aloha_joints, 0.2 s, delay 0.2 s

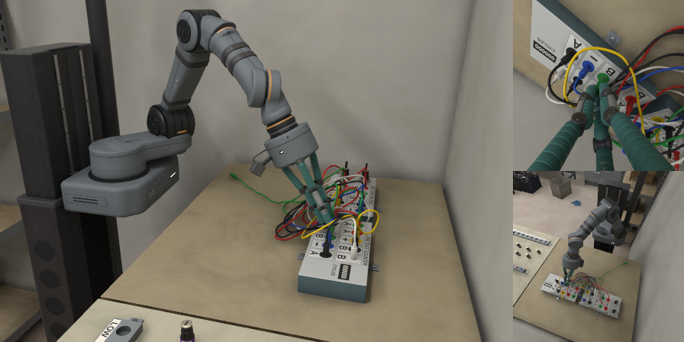R joints -53 87 25 99 14 35 -137, 604 -108 907, 49 -10 -87, -84 19 -50, 8. Torso joints 640. Base. Camera 668 -973 1340, -23 90 -36, 97 24 1
[-0.918, 1.511, 0.433, 1.731, 0.243, 0.606, -2.400, 0.06, 0.640, 0.000, 0.000, 0.000]

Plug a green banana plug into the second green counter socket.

[-0.922, 1.515, 0.444, 1.735, 0.257, 0.591, -2.408, 0.00, 0.640, 0.000, 0.000, 0.000]
